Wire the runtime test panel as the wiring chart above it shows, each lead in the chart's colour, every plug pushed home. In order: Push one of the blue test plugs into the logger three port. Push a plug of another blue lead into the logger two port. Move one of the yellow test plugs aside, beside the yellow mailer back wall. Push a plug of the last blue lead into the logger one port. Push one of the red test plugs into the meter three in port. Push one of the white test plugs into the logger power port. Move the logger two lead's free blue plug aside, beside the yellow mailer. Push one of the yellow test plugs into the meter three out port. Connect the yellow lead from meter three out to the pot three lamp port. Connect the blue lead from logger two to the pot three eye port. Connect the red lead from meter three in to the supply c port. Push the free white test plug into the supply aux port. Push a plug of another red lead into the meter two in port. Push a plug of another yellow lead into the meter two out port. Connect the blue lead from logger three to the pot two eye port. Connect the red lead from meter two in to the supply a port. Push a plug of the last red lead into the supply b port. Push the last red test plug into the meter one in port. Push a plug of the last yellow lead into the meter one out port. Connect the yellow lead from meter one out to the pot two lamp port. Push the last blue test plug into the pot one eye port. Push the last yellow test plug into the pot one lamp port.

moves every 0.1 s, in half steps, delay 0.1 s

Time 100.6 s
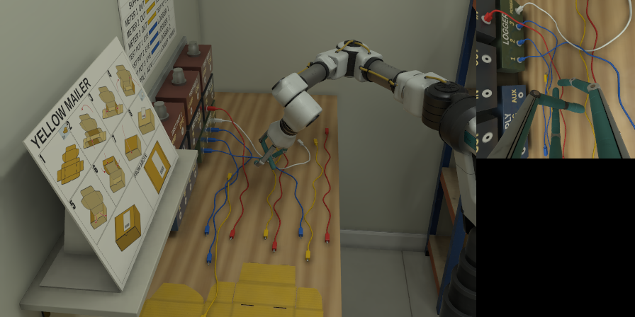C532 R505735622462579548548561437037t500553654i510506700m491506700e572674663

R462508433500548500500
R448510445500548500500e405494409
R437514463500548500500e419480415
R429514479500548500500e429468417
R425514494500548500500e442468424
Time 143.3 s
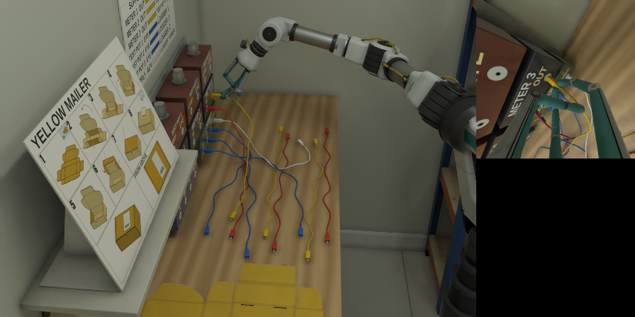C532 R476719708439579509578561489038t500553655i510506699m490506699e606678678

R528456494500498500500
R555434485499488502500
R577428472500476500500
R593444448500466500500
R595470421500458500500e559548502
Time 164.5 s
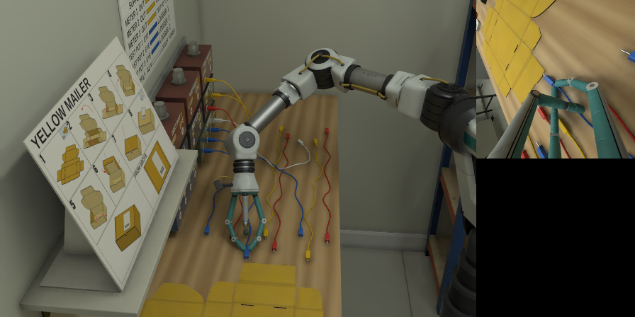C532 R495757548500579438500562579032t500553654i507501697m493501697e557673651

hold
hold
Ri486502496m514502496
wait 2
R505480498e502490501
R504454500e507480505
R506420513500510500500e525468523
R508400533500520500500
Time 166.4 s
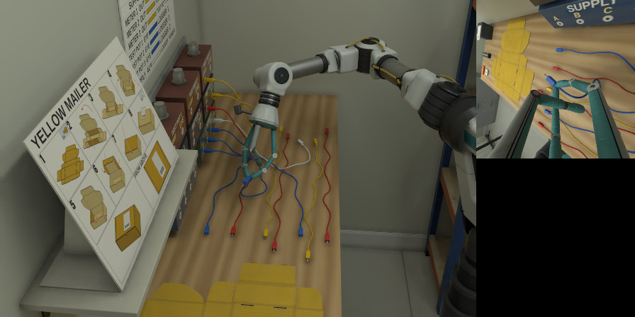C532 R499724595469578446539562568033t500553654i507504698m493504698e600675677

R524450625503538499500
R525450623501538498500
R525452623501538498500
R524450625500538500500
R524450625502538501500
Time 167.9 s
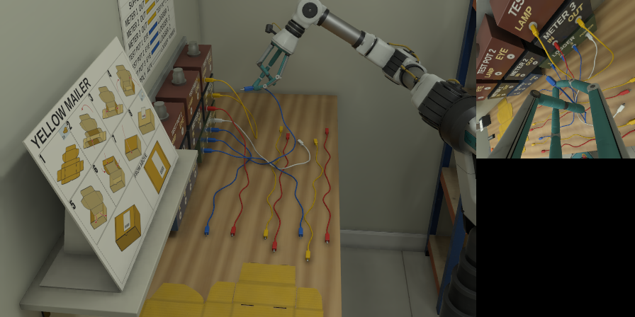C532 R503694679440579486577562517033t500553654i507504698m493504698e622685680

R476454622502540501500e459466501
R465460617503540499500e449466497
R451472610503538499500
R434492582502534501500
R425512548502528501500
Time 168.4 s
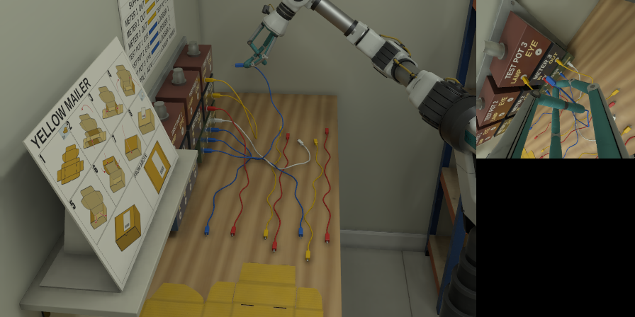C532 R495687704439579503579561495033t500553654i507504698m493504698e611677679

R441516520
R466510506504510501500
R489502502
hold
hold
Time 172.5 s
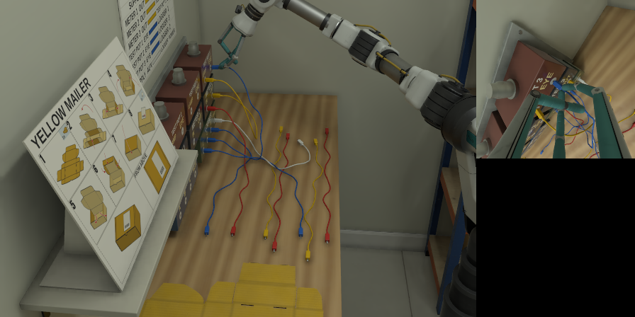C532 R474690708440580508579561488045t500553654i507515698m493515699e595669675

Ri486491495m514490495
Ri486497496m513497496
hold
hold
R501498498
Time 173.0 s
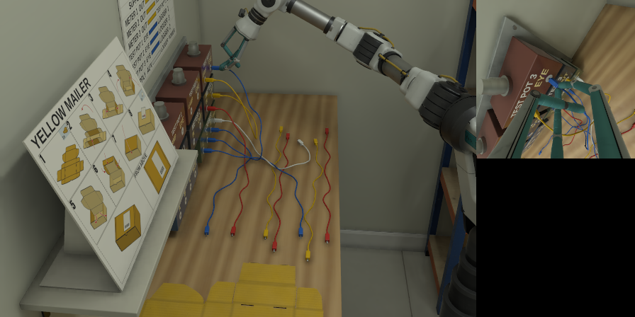C532 R476691708439579508578562489039t500553654i506510698m493511699e598670676

hold
R496494499
R487490499
R480486501
R476484501
R473486502
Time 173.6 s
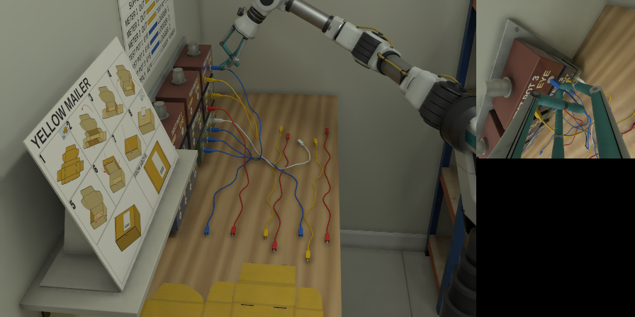C532 R474690709440579508578561488047t500553654i505517699m493517699e595669675

R476488501
R480492501
R485492500i488488495m514488495
Rm515486495
R490500498i488487495m515487495
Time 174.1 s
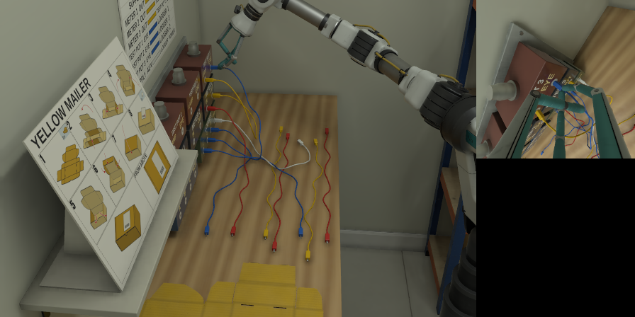C532 R472689709440580508579560488052t500553654i505521699m492522700e592667674

R501506496
R517514494
R524516494
R519512495
hold
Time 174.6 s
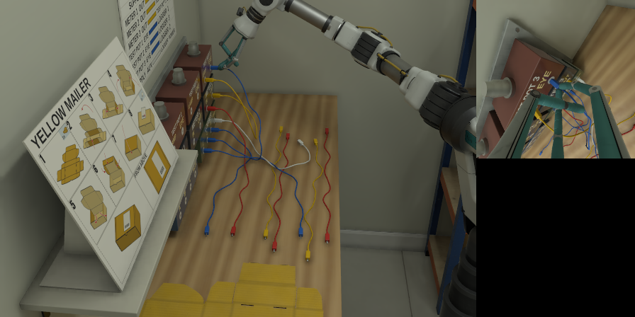C532 R475691708439579508578562489039t500553654i505510698m493511699e597670676

Ri488498496m514498496
Ri487500496m513499496
Rm513500496
hold
Ri488500496
Ri500500501m497493501
Ri499500500m495489501
Rm494486501
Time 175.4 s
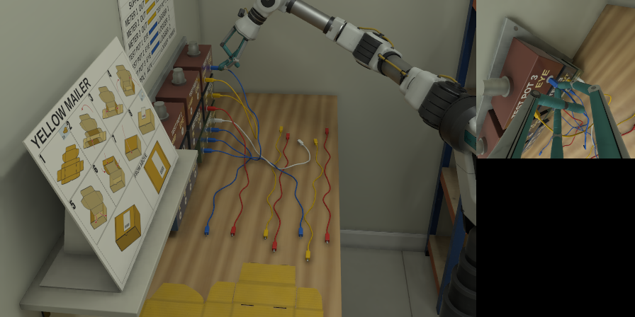C532 R475692708439579508578562489038t500553654i506508699m491508700e598670676

Ri499502499m496486499
Rm500488498
R503496497m505500498
Rm505509500
Ri499500500m503511501
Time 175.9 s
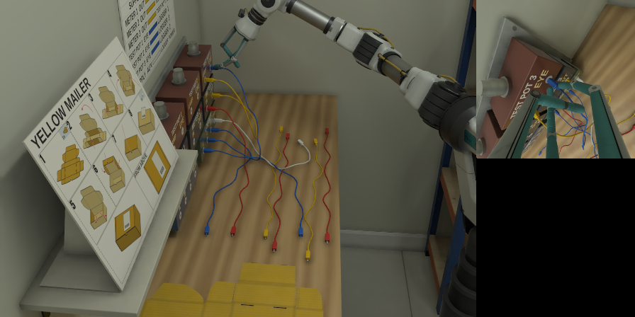C532 R475692708439579508578562489039t500553654i506510698m488495699e598670676

Ri498499500m503516501
Ri497498500m501517501
Ri496496500m501517501
Ri495496499m502508500
Rm503498500
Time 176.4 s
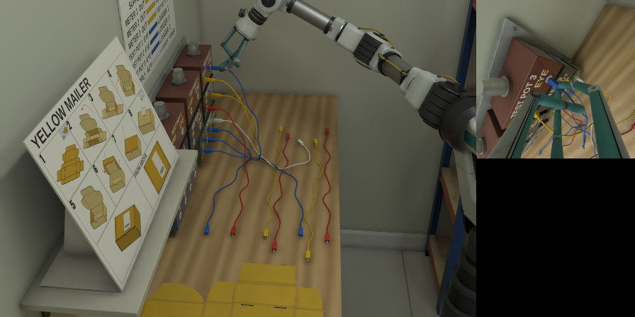C532 R475692709439579508578562489042t500553654i505508699m490516700e598670676

Ri497499498m502490499
Ri498501498m501487499
R506486496i499503498m502481497
R517466496i500505499m505480496
R539446489500494500500i501505500m507482495
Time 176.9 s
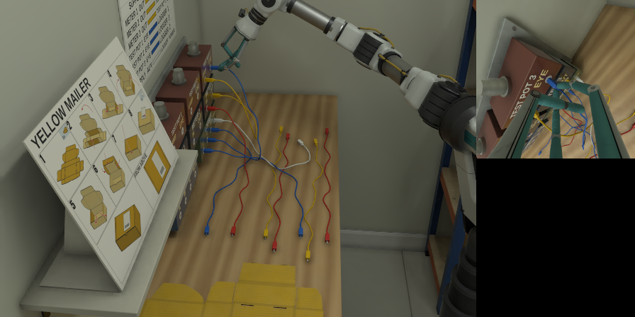C532 R476691708439579508578562489037t500553654i504509697m488504700e598670676

R568430479500482500500i502502501m507492497
R587440459500472500500i504497502m500508501
R592468435500464500500i503495502m497514503e551534513
R566492442500472500500i503495501m495512503
R534502462i501497501
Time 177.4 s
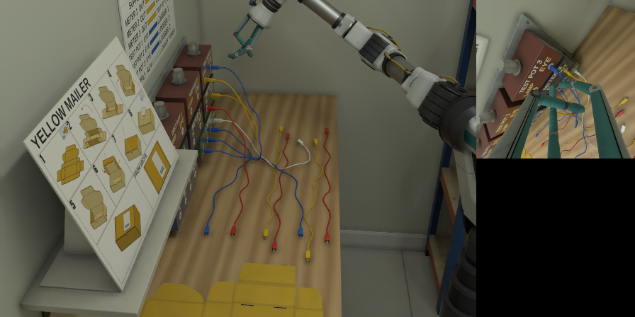C532 R490681701438578499578562501035t500553654i508508699m493501698e607675678

hold
hold
Ri500499500m500501500
R503496497
R513504484500494500500
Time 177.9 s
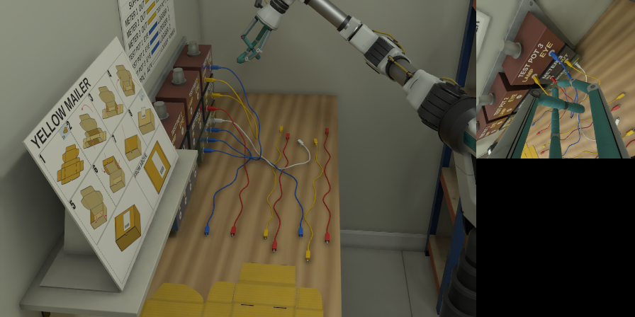C532 R492682698438579496578562504037t500553654i509506700m491505699e608675679

R527512463500486500500
R541522445500478500500
R544524436500474500500
R548534422500470500500
R552542406500464500500e549534502
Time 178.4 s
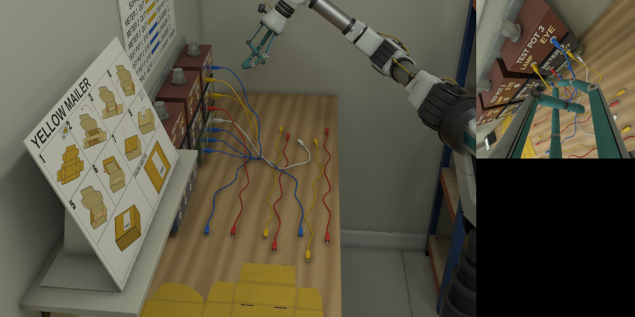C532 R499686687439579488577562516037t500553654i509506700m491505699e616679680

R549552390498460499500e545538500
R542556381498456499500
R526560377498456499500
R512562376498456499500
R499562375498456499500
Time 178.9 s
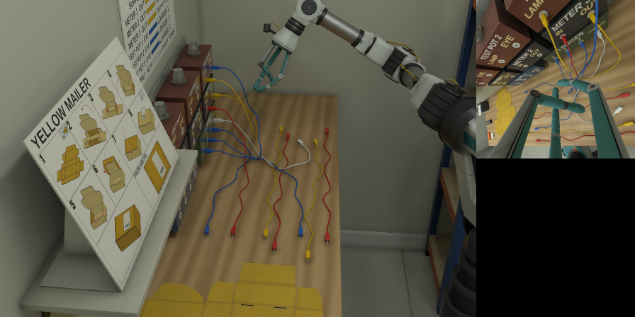C532 R506697664445579473570562536037t500553654i509506700m491505699e624685680

R490564376498456499500e481500499
R484564376500456500500e468500498
R482564377500456500500
R484564376500456500500
R484562376497456501500
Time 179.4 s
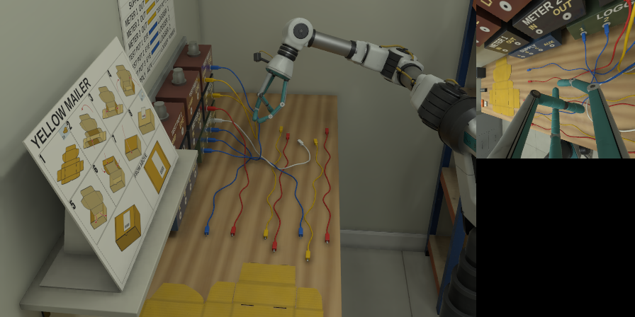C532 R504712637457579457556561556037t500553654i509506700m491505699e618684679

R489564375497458501500
R489564375497458501500
R491564374500458500500
R491564374500458500500
R485566378499458502500
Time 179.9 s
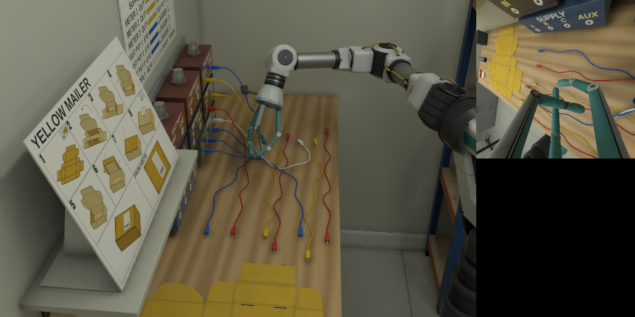C532 R502726610473579445536561571037t500553654i509506700m491505699e605678678

R475570383499458502500
R454568413499462502500
R436562449500468500500e391474455
R439546480499478502500e416482461
R459526495499488502500e450490474
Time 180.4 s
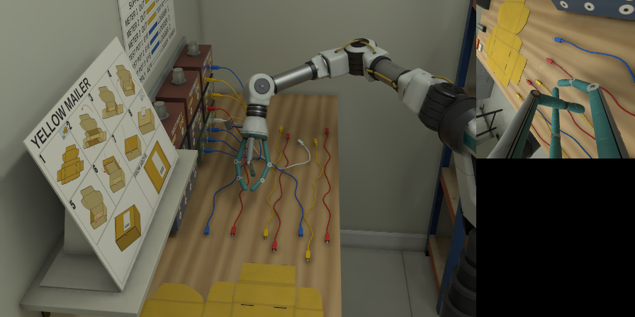C532 R494740591489579440515561578037t500553654i509506700m491505699e583672670

Re477494489
hold
hold
hold
hold
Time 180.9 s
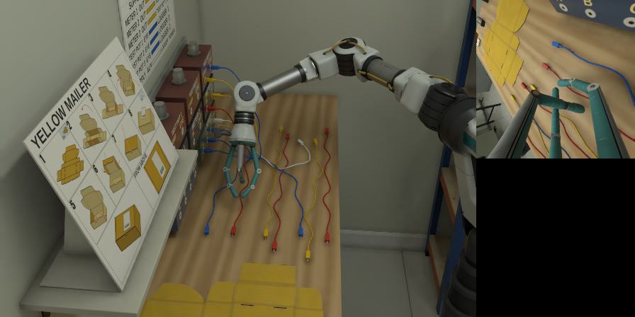C532 R491743591491579439512562578037t500553654i509506700m491505699e580671668

R503496499
hold
R502496501
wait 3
R495516464
R488536427500498500500
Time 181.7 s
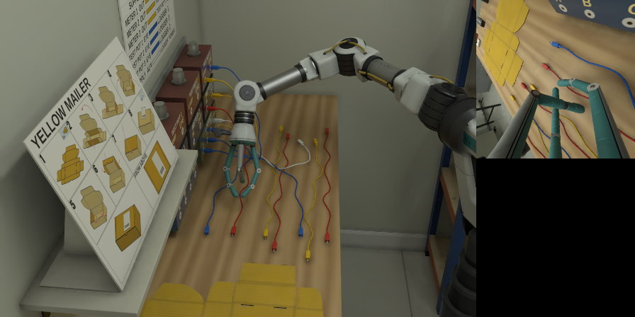C532 R490743591490579439512562578037t500553654i509506700m491505699e580671668

R481552396
R479554393
R486550421500500500500
R494546455
R500534483
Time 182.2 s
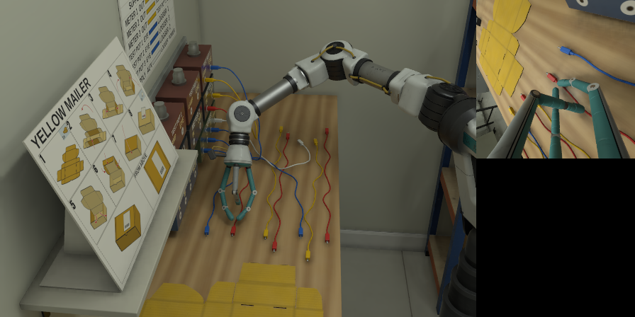C532 R487753573492579439511561578037t500553654i509506700m491505699e568672660

R502518494
Ri501502501
Ri502505502m499504502
Ri503508502m498507503
Ri504511503m498509504
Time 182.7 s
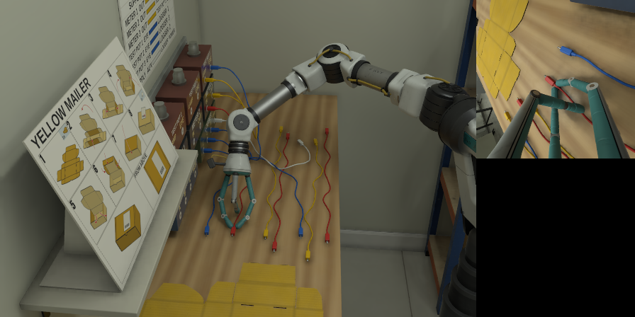C532 R486756572491579439511562578035t500553654i509503699m491503699e567673660

Ri505513504m498511504
Ri506514504m497512504
hold
Ri483489492m516490493
Rm516489492
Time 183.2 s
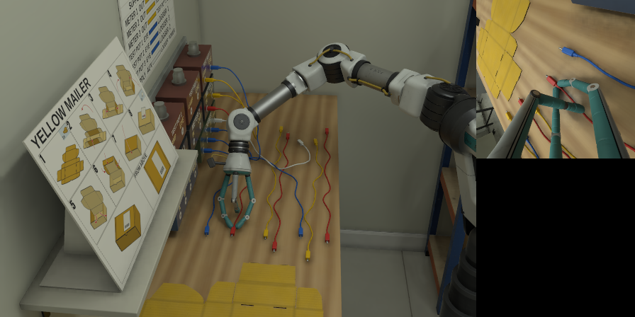C532 R487756572491579439511562578032t500553654i508502699m493502699e567673660

hold
Ri486500496m513501496
hold
Rm513501496
hold
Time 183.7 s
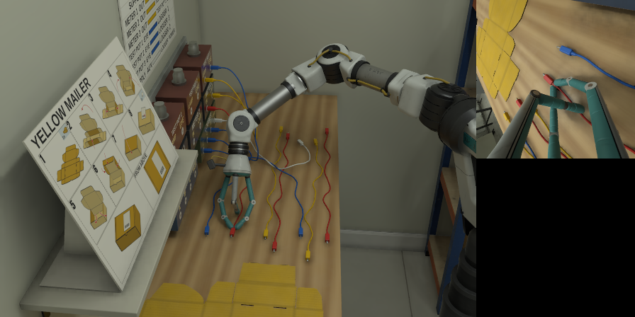C532 R486757572491579439511562578032t500553654i507499698m493498698e567673660

hold
Ri487501496m513499495
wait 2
R503478499
R503456497500502500500
R510436495500512500500
R519434495500524500500
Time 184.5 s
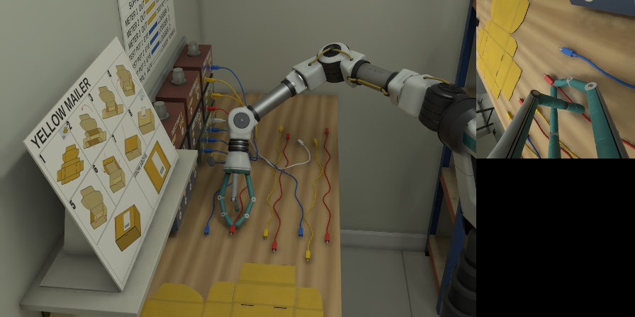C532 R487752572490579439513562578032t500553654i507500698m493499698e568671661

R533444493500536500500
R539454494500544500500
R546464492500548500500
R549470496500548500500
R549476506500548500500
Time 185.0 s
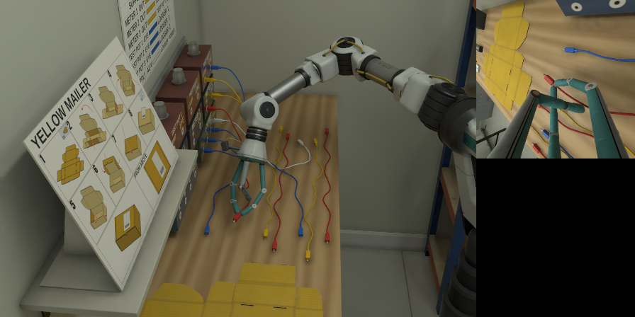C532 R493743572472579445535561570032t500553654i507500698m493499698e580670668

R544480519500548500500
R535484531500550500500
R526488538499550497500
R518490541501550498500
R514494542501548498500
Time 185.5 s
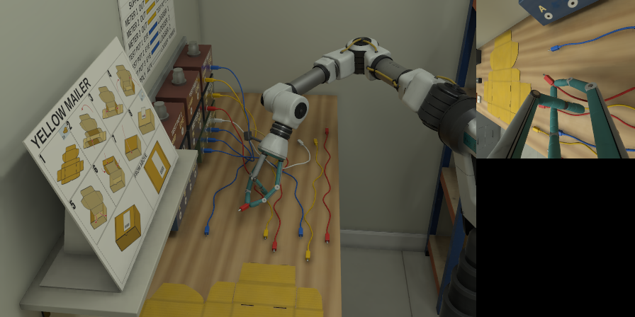C532 R499740579455579458558562553032t500553654i507500698m493499698e592673674

R511494543500548500500
R509496544500548500500
R505498543500550500500
R500498543503550499500
R495500541503550499500
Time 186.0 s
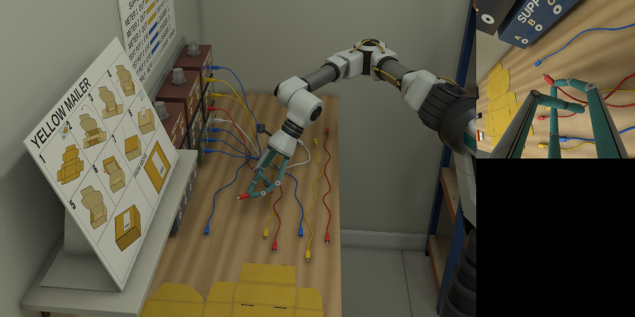C532 R499740591443579478574561527032t500553654i507500698m493499698e596675676

R488500541502548501500
R481500538500550500500
R476500534500550500500
R469502529500550500500
R460504525502546501500
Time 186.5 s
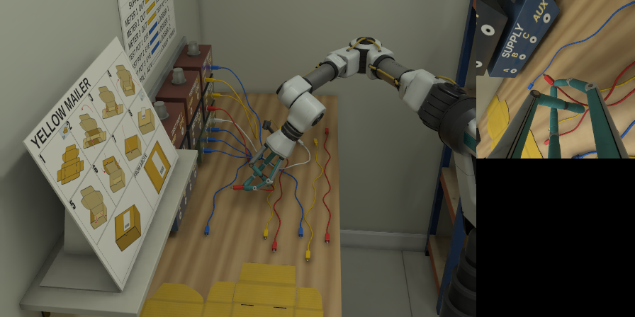C532 R493741600439579499579561499032t500553654i507500698m493499698e590672673

R435508524502536501500e433468469
R410512523503522499500e431468462
R395514521e435470462
R399514516500504500500
R427508510
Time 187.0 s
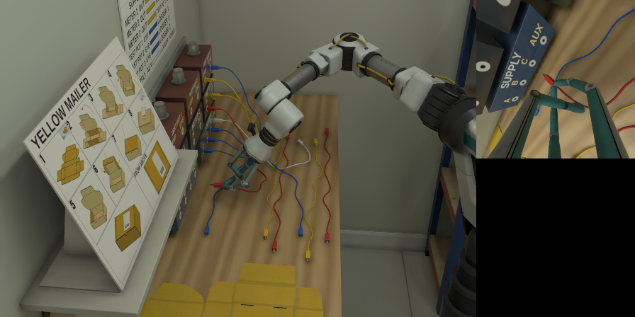C532 R476744605440580508579561489032t500553654i507500698m493499698e576665665

R460502504
R487498501
hold
hold
hold
R490498498501500503500
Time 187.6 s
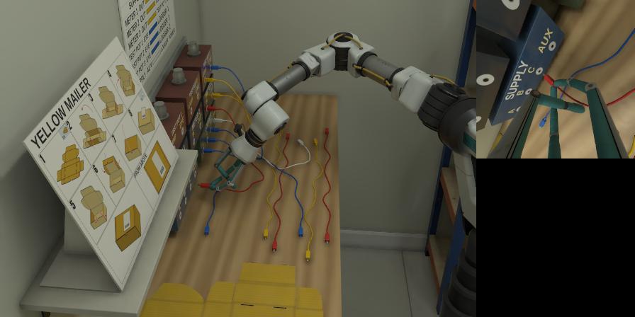C532 R471744606439579508578561489032t500553654i507500698m493499698e573665664

R477500498
R471504497
R475506497
R482506497
R484504498
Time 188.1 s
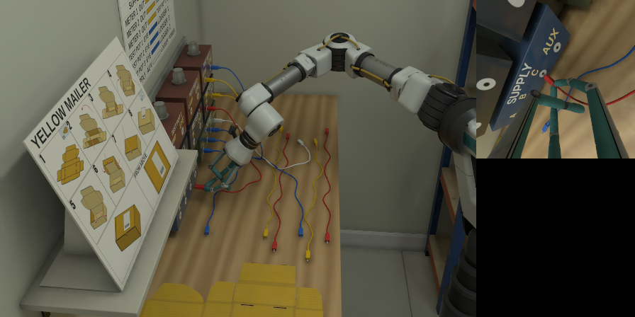C532 R466746605439579508578562489032t500553654i507500698m493499698e570664661

R487496501
R486488503
R490486505
hold
hold
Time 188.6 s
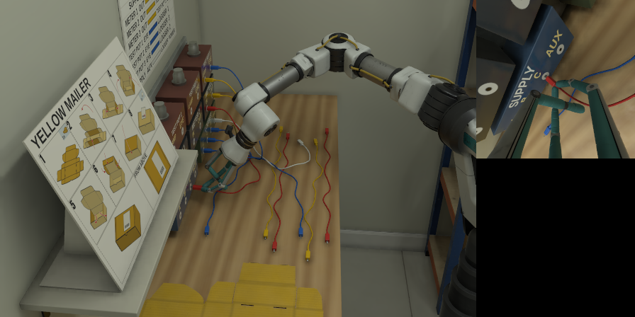C532 R464745606439579508578561489033t500553654i506504698m493503698e569664661

hold
R491492501
R487488501
R478484502
R471482504
R468482505
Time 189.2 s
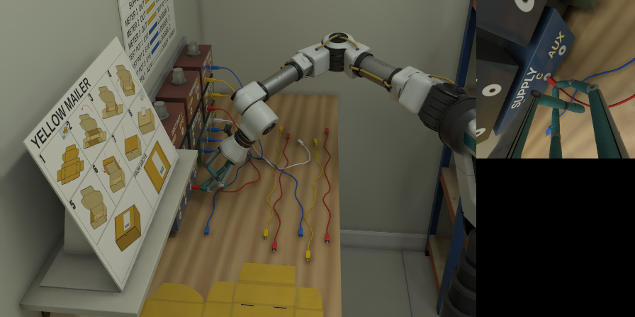C532 R462744606439579508578561489036t500553654i506508699m493507699e568664660

R468486505i488491495
Rm514489494
R484494502i487489495m513487494
R503506499
R518514498e510502508
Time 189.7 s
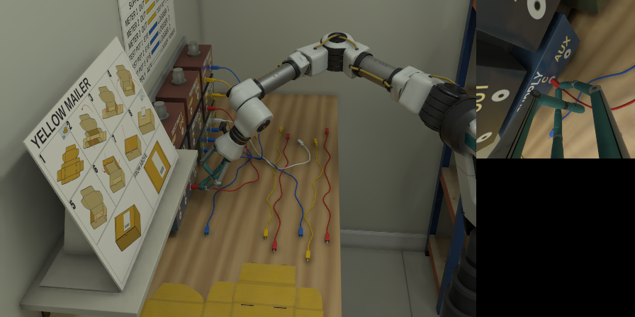C532 R460743606440580508579561489041t500553654i507512699m493511699e567663659

R520514497i487489495m513487494
hold
hold
hold
hold
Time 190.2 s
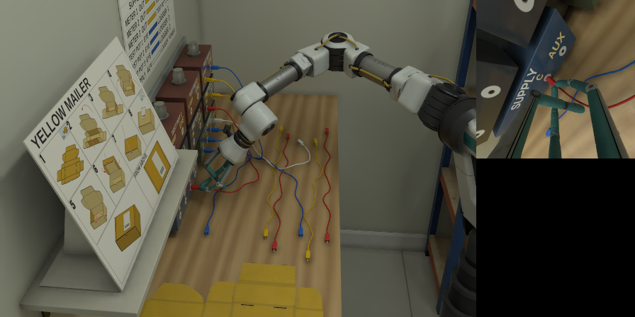C532 R462745606439579508578562489031t500553654i506502698m493501698e568663660

Ri507504500m493504500
Ri510506500m490506500
Ri509506499m491506499
Ri504503501m496503501
Ri497499501m504500501
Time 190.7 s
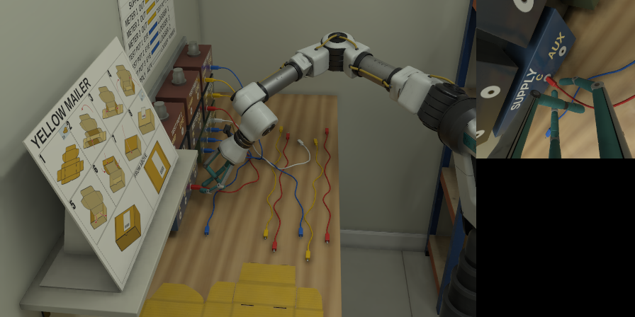C532 R462745606439579508578562489045t500553654i515508698m484507698e569663660

Ri495498502m506499502
hold
hold
hold
hold
R517486496
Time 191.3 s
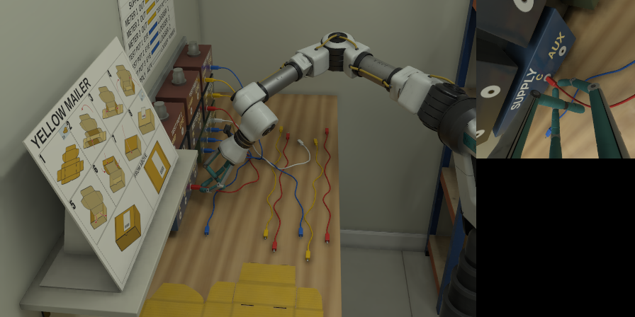C532 R462745606439579508578562489038t500553654i510506700m490506699e569663660

R537474493
R571470489
R603472484
R624480484500502500500
R634482486500506500500
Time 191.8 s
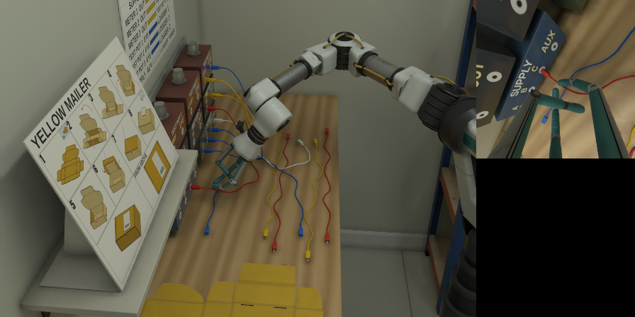C532 R477741604438578508578562489038t500553654i510506700m490506699e577666666

R634482497500518500500
R631482510501532498500
R619478536501542498500
R609478557501548498500
R596480578503550499500
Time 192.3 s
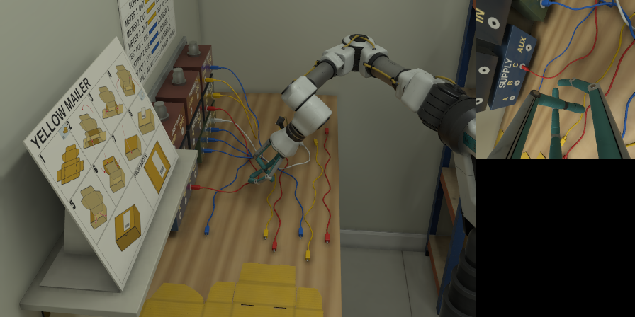C532 R504737609441578521574562473038t500553654i510506700m490506699e588670672

R589484591503550499500
R583488595501550498500
R583490597501550498500e581548523
R584494597501550498500
R583498597500548500500
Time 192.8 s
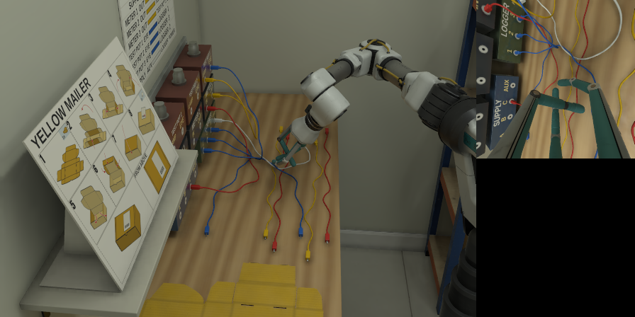C532 R524735633454579541558562447038t500553654i510506700m490506699e603678677

R583506597500548500500
R583512597502548501500
R581520596503550499500e587520508
R578528593503548499500e583494507
R572530586501542498500e581476506
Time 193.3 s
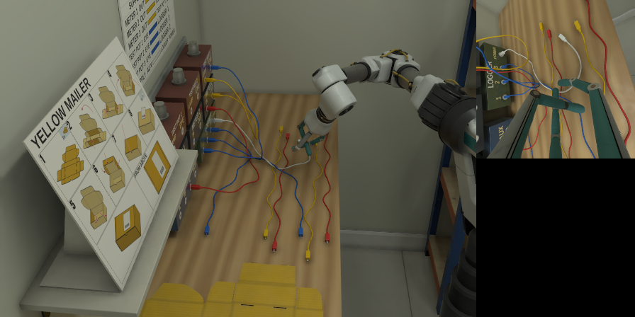C532 R542739654471579554536562430038t500553654i510506700m490506699e622686680

R565528577501534498500e577472502
R545518554500522500500e556474500
R527510530502512501500e532478500
R511502511
R504500501
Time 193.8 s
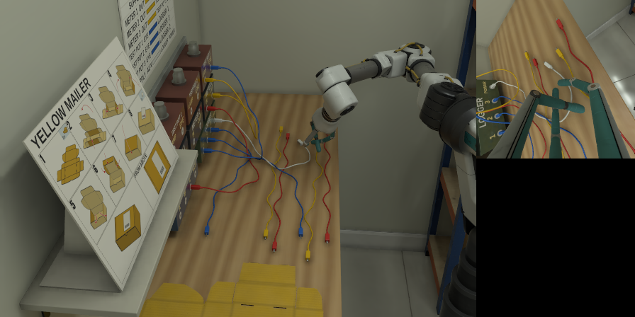C532 R549743663478579558527562426038t500553654i510506700m490506699e632681680

hold
hold
R494516532
R487534566
R483550594e555502496
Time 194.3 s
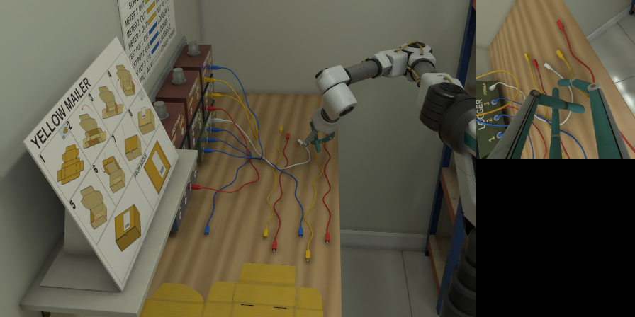C532 R548745668479579558527562426038t500553654i510506700m490506699e634680680

R484554597500498500500e545506494
R489552571
R495546541
R498532516
R500518504
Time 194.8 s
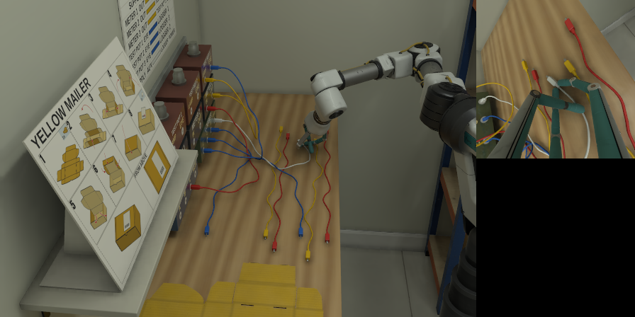C532 R545756682478579558528562426037t500553654i510504699m490505699e640681679

Ri500501500m500501501
Ri500504501m500503502
R502504501i500507502m500505503
Ri500510503m499508504
Ri500512503m498510504
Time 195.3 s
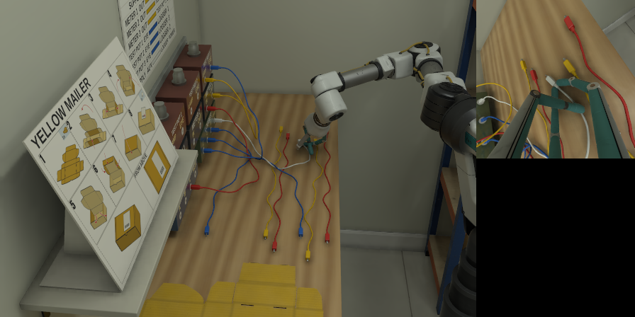C532 R545756682478578558528562427035t500553654i510503699m492503699e640681679

Ri499514503m497513503
R502508501498500499500i479496492m518497493
Rm518496493
Ri482495493
Ri485500495m516500495
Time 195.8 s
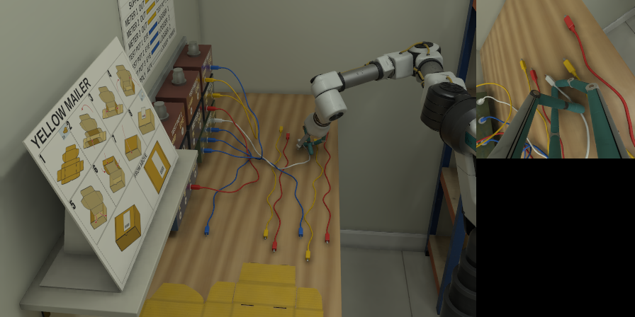C532 R545756682478579557528562426032t500553654i507501698m493501698e640681679

Rm515502496
hold
hold
Ri485502496
Rm514502497
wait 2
R503482499
R503458499500498500500
R497424490500488500500e521500495
R491402475500478500500i485498495m515498495e527502496
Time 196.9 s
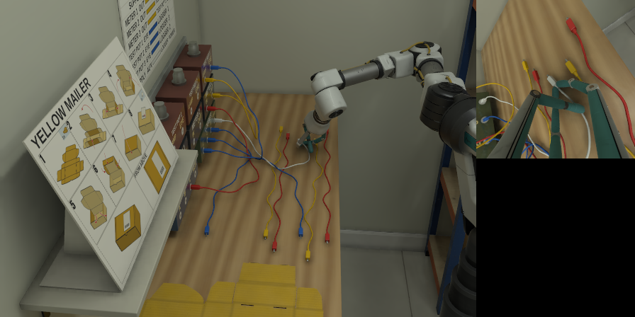C532 R545751682477579557529561427034t500553654i507505699m492504700e642680679

R473404449500466500500e507500498
R454420424500460500500e483498504
R439444408502456501500e458498507
R432462398502454501500
R428476393502452501500
